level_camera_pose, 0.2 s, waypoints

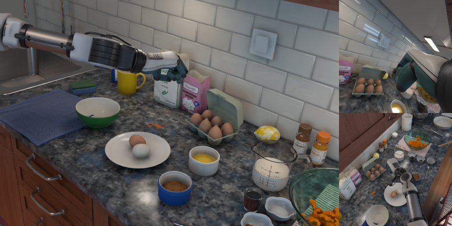R 53 429 1008, 52 81 28, 82 -57 11, 0, tips 21 44 80, 18 47 124, 6 44 74, -10 40 66. Camera 661, 3 47 88, 100 -6 0
R513607502552581528582443511000t500500500i500500500m500500500r500500500

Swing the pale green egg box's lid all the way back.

R520610506546584528580447527000t501501500i500501501m500500501
